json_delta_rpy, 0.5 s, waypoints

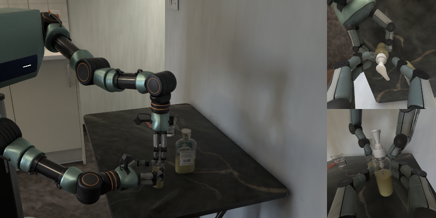R 656 62 846, 46 88 -5, 88 -47 -10, 33, tips 0 -23 145, 12 26 146, -12 29 146. L 663 69 893, -1 -3 -100, -49 87 -2, 47, tips 0 33 146, 12 -31 147, -12 -31 147. Camera 1106 -795 1427, -41 83 -36, 90 45 1

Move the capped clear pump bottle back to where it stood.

{"right": {"position": {"x": 0.2, "y": 0.0, "z": 0.0}, "grip": 0.15, "thumb": {"thumb_x": 0.0, "thumb_y": 25.5, "thumb_z": -10.9}, "index": {"index_x": 0.0, "index_y": -22.2, "index_z": -7.3}, "middle": {"middle_x": 0.0, "middle_y": -20.5, "middle_z": -6.1}}, "left": {"position": {"x": -2.4, "y": -0.2, "z": 0.1}, "rotation": {"roll": 1.9, "pitch": 1.2, "yaw": 62.5}, "grip": 0.38, "thumb": {"thumb_x": 0.0, "thumb_y": 0.1, "thumb_z": 0.0}, "index": {"index_x": 0.0, "index_y": -0.8, "index_z": -0.1}, "middle": {"middle_x": 0.0, "middle_y": -0.9, "middle_z": -0.1}}}
